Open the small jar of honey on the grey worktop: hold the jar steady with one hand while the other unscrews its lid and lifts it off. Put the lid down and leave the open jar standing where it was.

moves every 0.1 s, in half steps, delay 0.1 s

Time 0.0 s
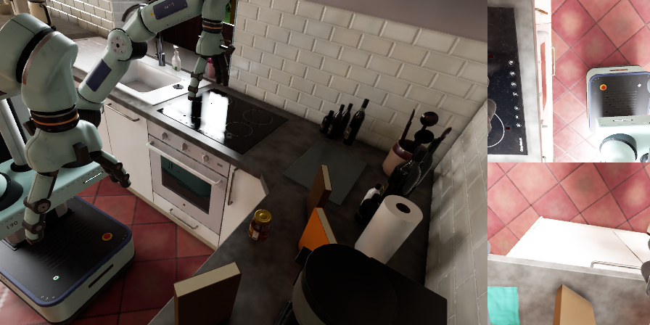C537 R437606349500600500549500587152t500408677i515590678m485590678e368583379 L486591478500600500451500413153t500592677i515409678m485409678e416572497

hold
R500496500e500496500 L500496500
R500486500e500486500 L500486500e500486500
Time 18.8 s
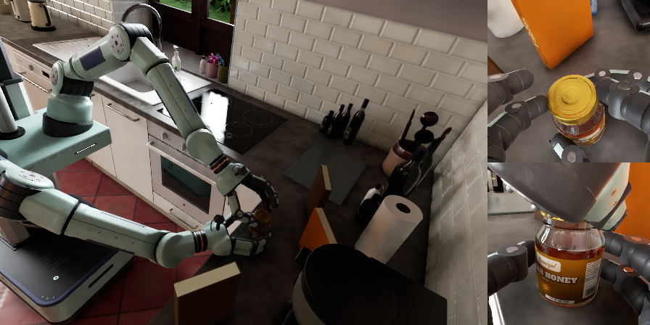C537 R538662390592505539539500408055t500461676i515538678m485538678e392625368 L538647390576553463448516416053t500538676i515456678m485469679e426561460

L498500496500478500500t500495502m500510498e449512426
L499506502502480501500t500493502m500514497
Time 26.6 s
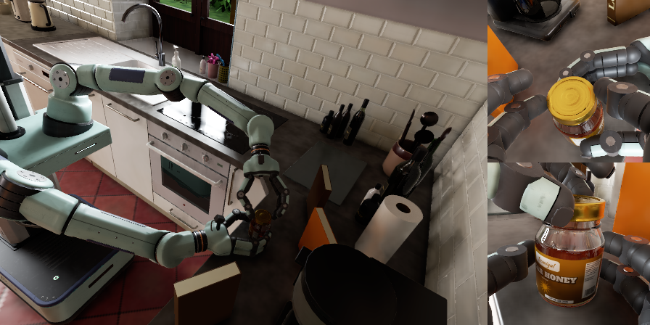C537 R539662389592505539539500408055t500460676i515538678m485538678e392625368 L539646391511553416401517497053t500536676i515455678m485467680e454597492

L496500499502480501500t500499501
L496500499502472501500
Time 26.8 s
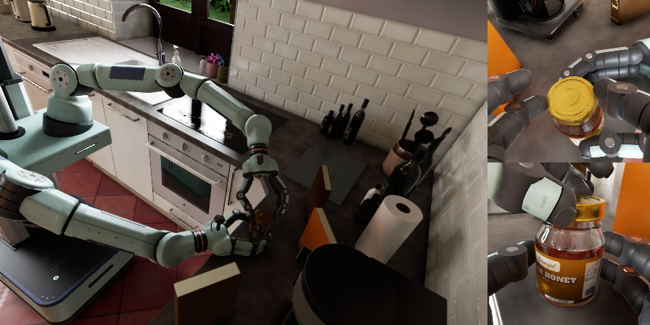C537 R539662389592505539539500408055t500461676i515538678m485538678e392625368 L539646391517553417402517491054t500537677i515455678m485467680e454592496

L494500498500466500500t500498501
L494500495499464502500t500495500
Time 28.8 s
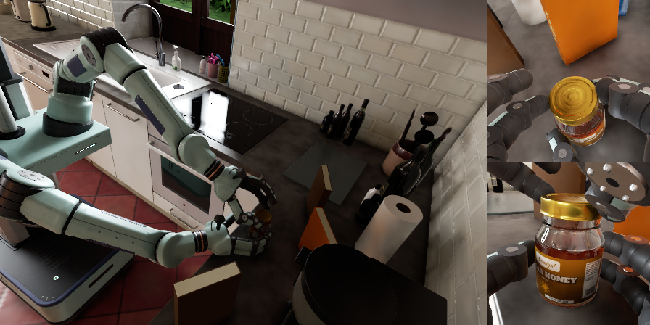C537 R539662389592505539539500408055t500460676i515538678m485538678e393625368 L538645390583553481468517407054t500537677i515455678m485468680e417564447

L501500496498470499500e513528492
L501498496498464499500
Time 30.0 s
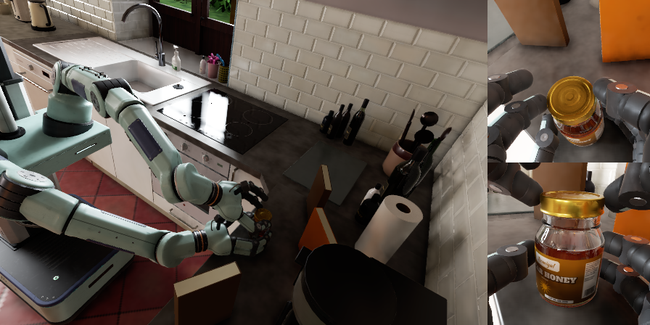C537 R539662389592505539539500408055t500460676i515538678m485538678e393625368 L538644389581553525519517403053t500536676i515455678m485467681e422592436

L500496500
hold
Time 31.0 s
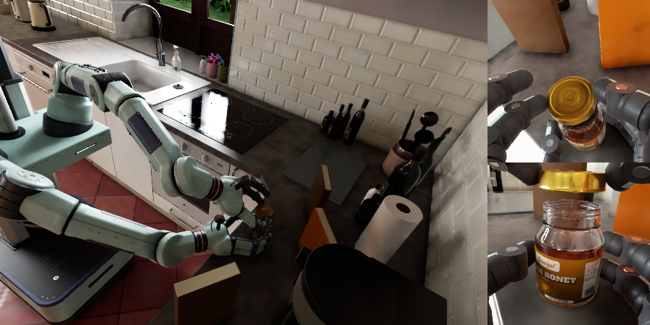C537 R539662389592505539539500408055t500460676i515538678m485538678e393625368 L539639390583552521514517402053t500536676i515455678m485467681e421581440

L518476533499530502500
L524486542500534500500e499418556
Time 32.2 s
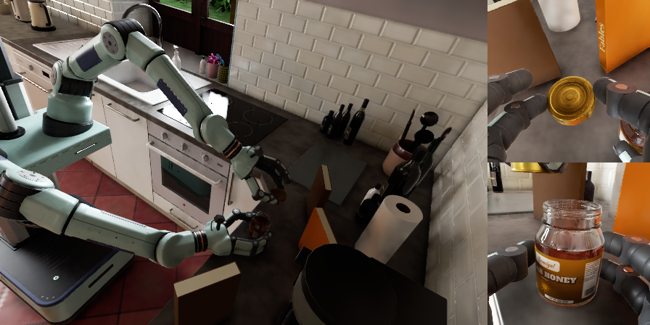C537 R539662389592505539539500408055t500460676i515538678m485538678e393625368 L551639408580554472458516411053t500536676i515455678m485467681e429558468

L513510517498518499500
L513514517498520499500
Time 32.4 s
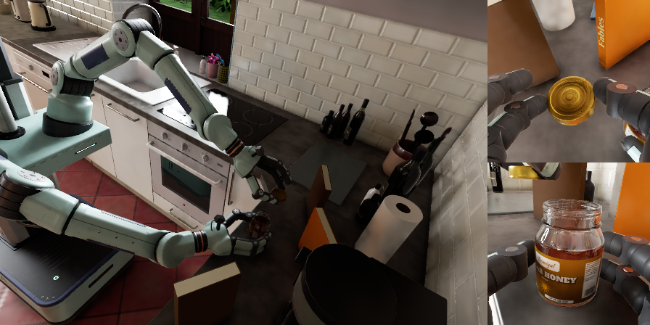C537 R539662389592505539539500408055t500460676i515538678m485538678e393625368 L552641410577553466451517415053t500536676i515455678m485467681e434559476

L513520519500522500500
L513526519500524500500
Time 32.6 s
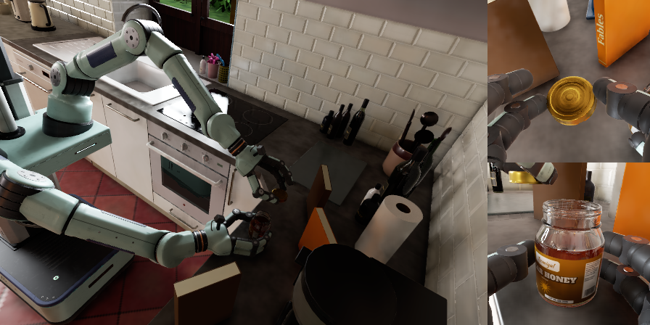C537 R539662389592505539539500408055t500460676i515538678m485538678e392625368 L553643412576553462446517417053t500536676i515455678m485467681e438562484

L514530518498528499500
L513536519497532500500
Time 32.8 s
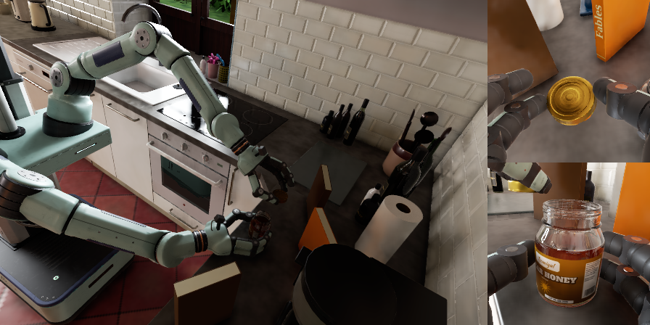C537 R539662389592505539539500408055t500460676i515538678m485538678e393625368 L554646413572553455439517423053t500536676i515455678m485467681e443566493

L513540519499534502500
L511544513500534500500
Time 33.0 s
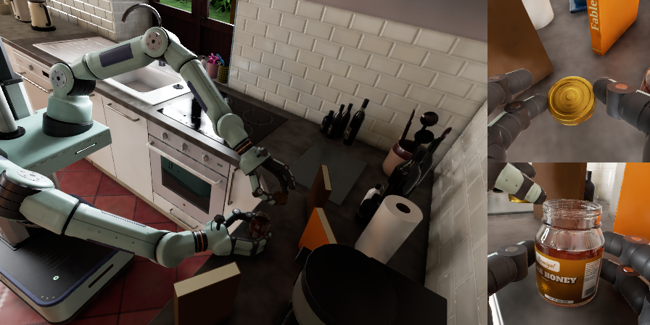C537 R539662389592506539539500408055t500460676i515538678m485538678e393625368 L555650415566554447430516430053t500536676i515455678m485467681e448573501

L507544510498532499500
L506542509498530499500
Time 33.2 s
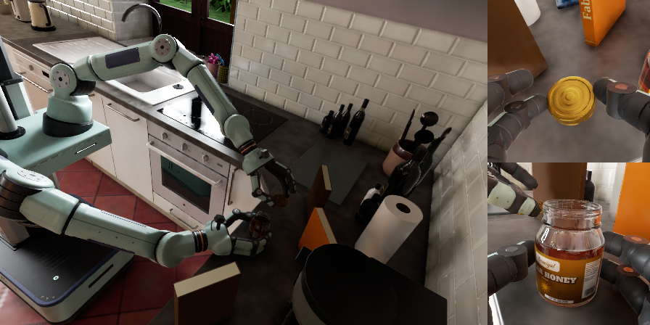C537 R539662389592505539539500408055t500460676i515538678m485538678e392625368 L556654416559554440422517439053t500536676i515455678m485467681e451580506

L504538505498524499500
L502534501497514500500
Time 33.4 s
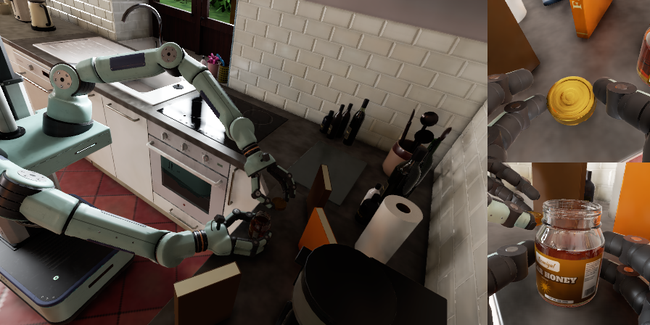C537 R539662389592505539539500408055t500460676i515538678m485538678e393625368 L557659417553553434417517448053t500536676i515455678m485467681e453587509

L500530500
L500524500
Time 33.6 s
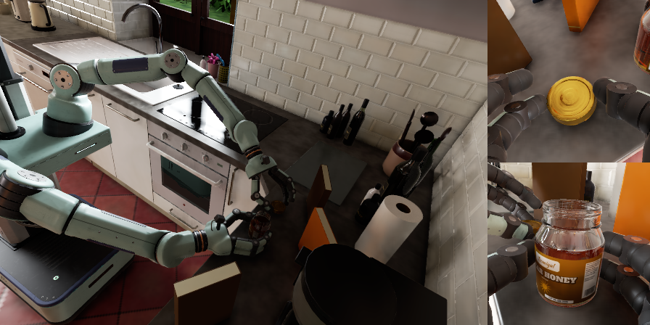C537 R539662389592505539539500408055t500460676i515538678m485538678e393625368 L557663417550553431415516451053t500536676i515455678m485467681e454591510

L498516499
L500512500
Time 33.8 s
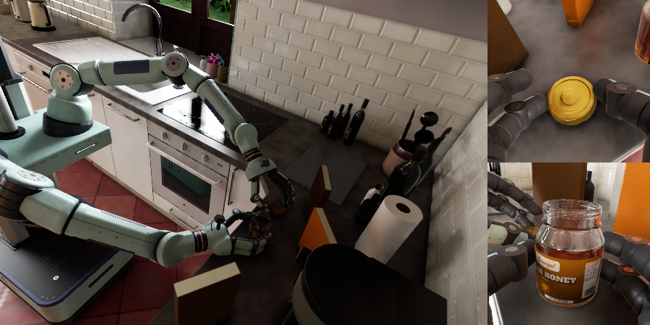C537 R539662389592505539539500408055t500460676i515538678m485538678e393625368 L557665417550553431414516451053t500536676i515455678m485467681e455592510

L500508500
Lt500500501
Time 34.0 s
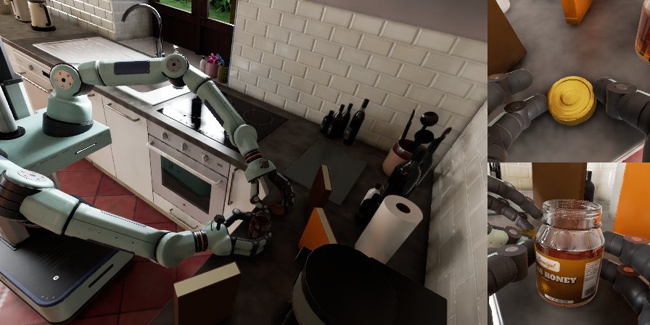C537 R539662389592505539539500408055t500460676i515538678m485538678e393625368 L557665417550553431415516451053t500536676i515455678m485467681e455593510

hold
hold
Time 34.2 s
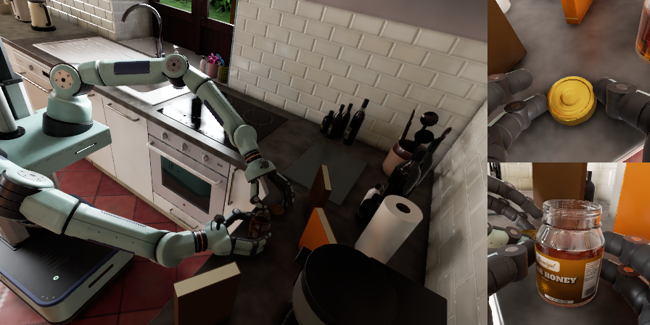C537 R539662389592505539539500408055t500460676i515538678m485538678e393625368 L557665417550552431415517451054t500538677i515455678m485467680e455593511

Lt500496499
Rt500519496i500484496m500484496 Lt500497499m500508498
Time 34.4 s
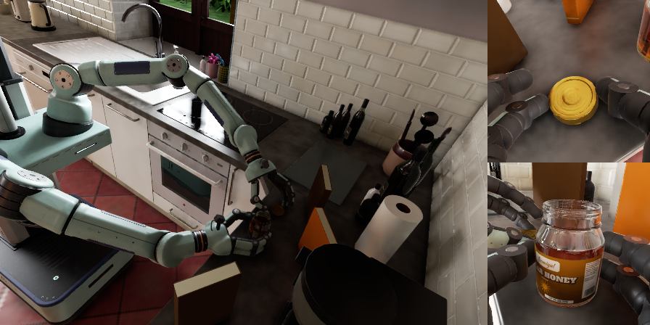C537 R539662389592505539539500408055t500460676i515538678m485538678e393625368 L557665417550552431415517451055t500539678i515455678m485468680e455593511

Rt500505499i500496499m500496499 Lt500499500m500502500
Rt500499500i500501500m500501500 Lt500501500m500499500
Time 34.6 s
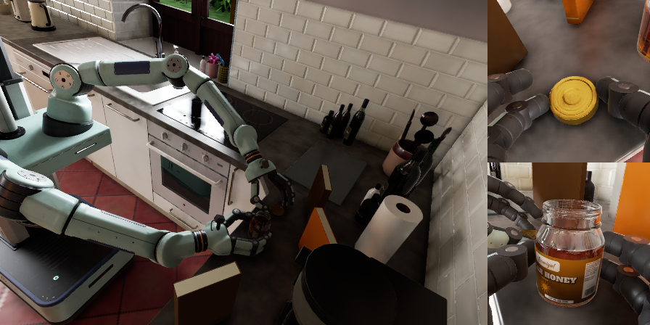C537 R539662389592505539539500408056t500460677i515538678m485538678e393625368 L557665417550552431415517451055t500539677i515455678m485468680e455593511

L497504500i500499500m500499500
Rm500501500 Lt500501500i500498500m500499500
Rt500500499i500501500 L500504500t500502500m500499500
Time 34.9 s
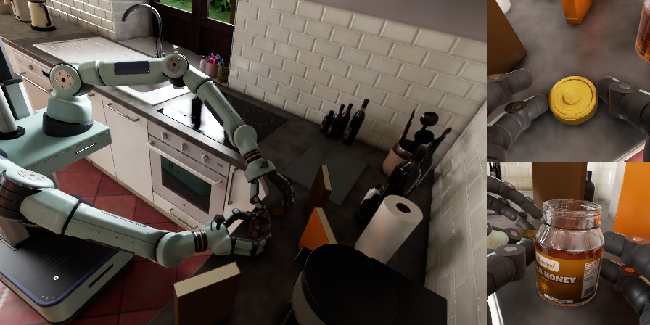C537 R539662389592505539539500408060t500458677i515540678m485540678e393625368 L557665417550552431415516451057t500540678i515454678m485467680e455593511

Rt500497500i500504500m500503500 Lt500505500i500495500m500496500
Rt500493500i500508500m500508500 Lt500508499i500492500m500491498
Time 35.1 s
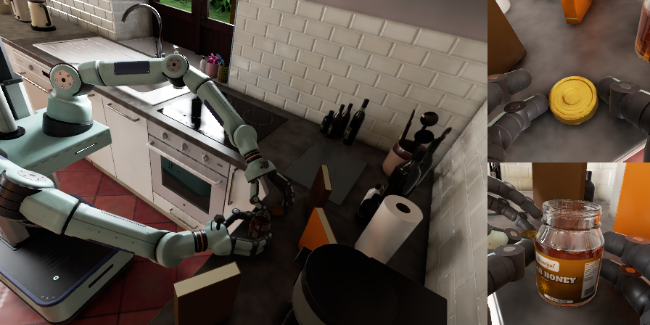C537 R539662389592505539539500408063t500456676i515542678m485541678e393625368 L557665417550553431415516451061t500542677i515452678m485465680e455593510

Rt500489500i500510500m500510500 Lt500512499i500490500m500484498
Rt500493500 Lt500512499m500486498
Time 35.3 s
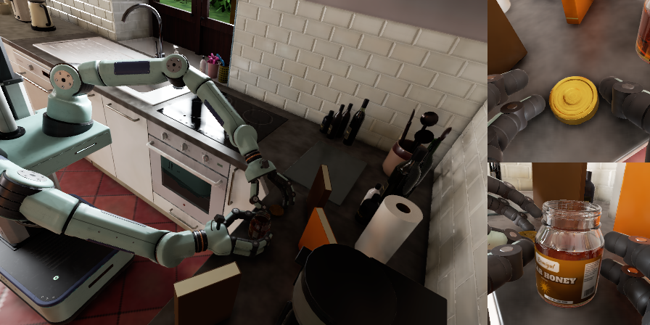C537 R539662389592505539539500408073t500451676i515547678m485547678e393625368 L557665417550552431415516450070t500545677i515447678m485459679e455593510

Ri500504500 Lt500510499i500497500m500492499
Lm500498499
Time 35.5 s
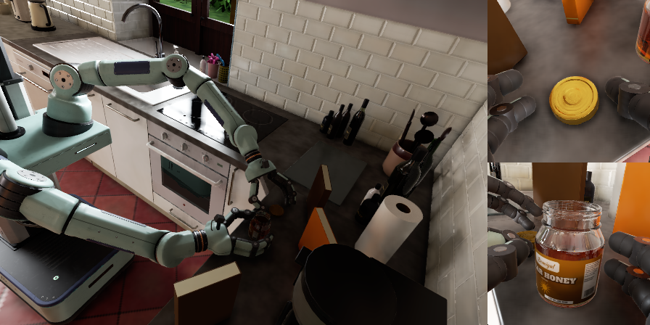C537 R539662389592505539539500408080t500448676i515550678m485550678e393625368 L557665417550552431415516450082t500552676i515444678m485451678e455593510

R497500498 L498502499t500505500i500502500m500501500
R486500492 L497492500
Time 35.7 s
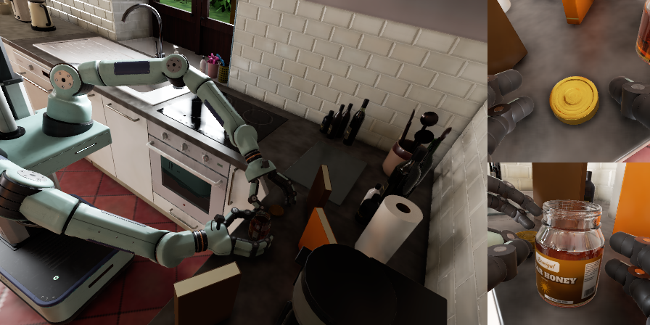C537 R538662389592505539539500408080t500448676i515550678m485550678e392625367 L557665417550553431415516450083t500554676i515445678m485451678e455593510

R472496487 L496478502t500502500i500503500
R454492479 L493456507t500498500i500503500
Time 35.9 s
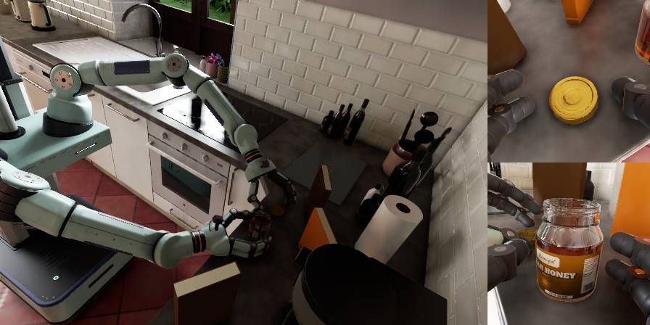C537 R535662388592505539539500408080t500448676i515550678m485550678e390623362 L556662418550553431415516451084t500555676i515446678m485452678e454591511

R440486474 L488442516t500495501i500503500
R431480470 L484436523i500503500
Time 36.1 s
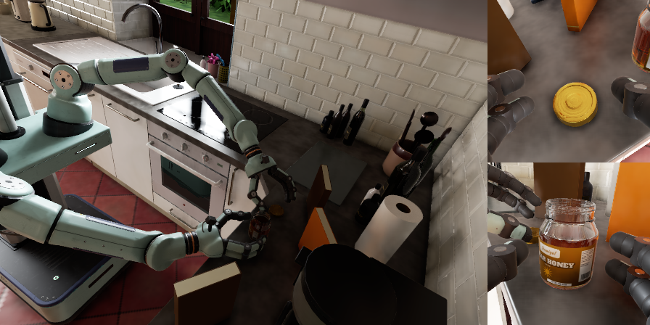C537 R530661385592505538538500408080t500448676i515550678m485550678e385621353 L555657419550553431415516451081t500553676i515447678m485452678e453586512

R429474471 L480436528i500503500
R431470472 L478438531i500503500
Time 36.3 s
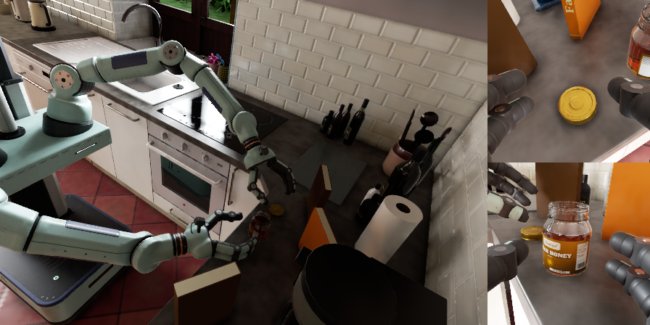C537 R520658381592506538538500408080t500448676i515550678m485550678e378618344 L553649423550553431415516450077t500550677i515449678m485452678e450579515

R439466476 L479444529t500499500i500503500
R452470480 L481458523
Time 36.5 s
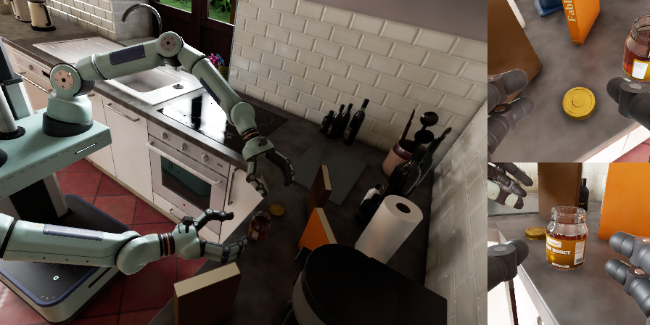C537 R514654379592506538538500408080t500448676i515550678m485550678e371614338 L550643426550553431415516450076t500550677i515451678m485452678e448574519

R469480488 L488472516
R486490495 L496488509
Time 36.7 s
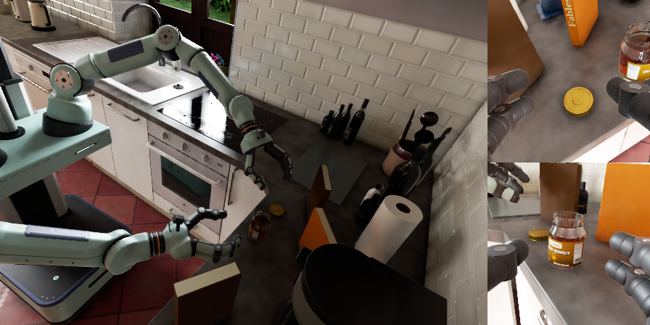C537 R511652378592506539539500408080t500448676i515550678m485550678e368612335 L549641427550553431415516450076t500550677i515452678m485452678e446571520

hold
hold
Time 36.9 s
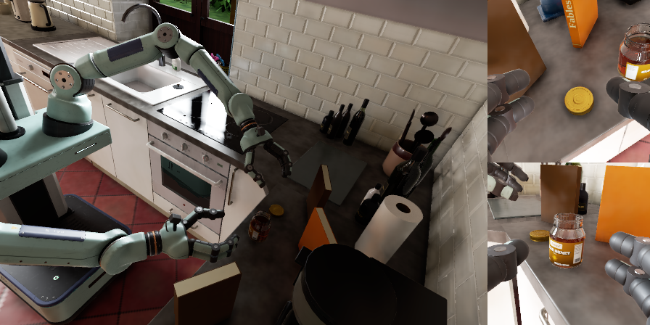C537 R511652378592506539539500408080t500448676i515550678m485550678e368612334 L549641427550553431415516451076t500550677i515452678m485452678e446570521

L500500500
hold
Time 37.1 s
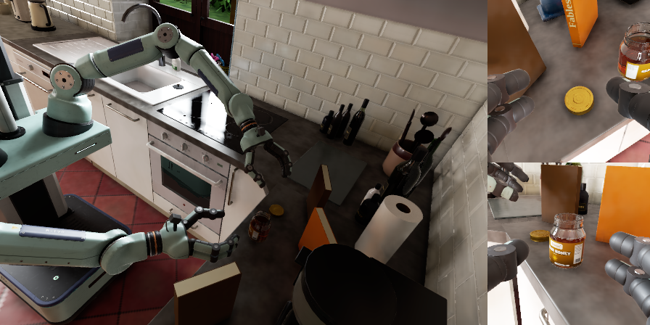C537 R511652378592506539539500408080t500448676i515550678m485550678e368612334 L549641427550553431415516451076t500550677i515452678m485452678e446570521

hold
hold
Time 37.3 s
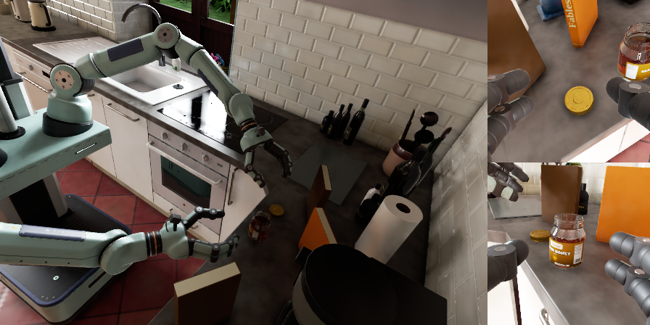C537 R511652378592506539539500408080t500448676i515550678m485550678e368612334 L549641427550553431415516451076t500550677i515452678m485452678e446570521

hold
hold
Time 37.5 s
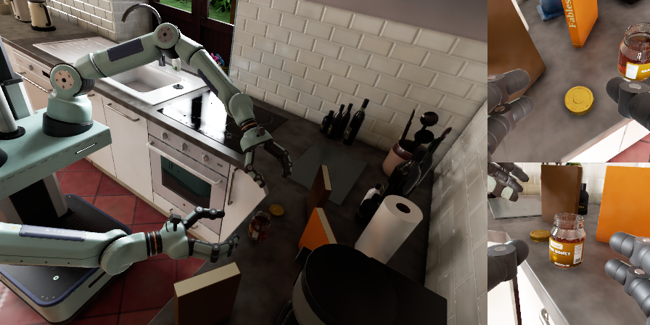C537 R511652378592506539539500408080t500448676i515550678m485550678e368612334 L549641427550553431415516451076t500550677i515452678m485452678e446570521

hold
hold
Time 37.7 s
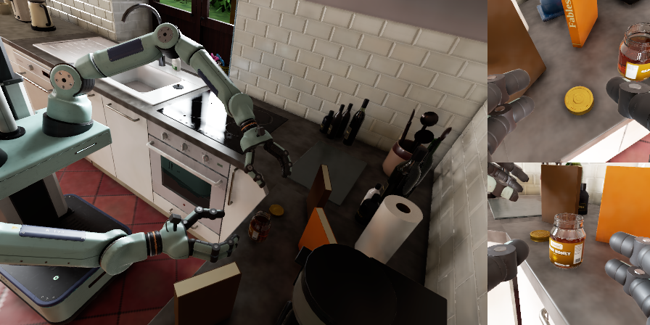C537 R511652378592506539539500408080t500448676i515550678m485550678e368612334 L549641427550553431415516451076t500550677i515452678m485452678e446570521

done
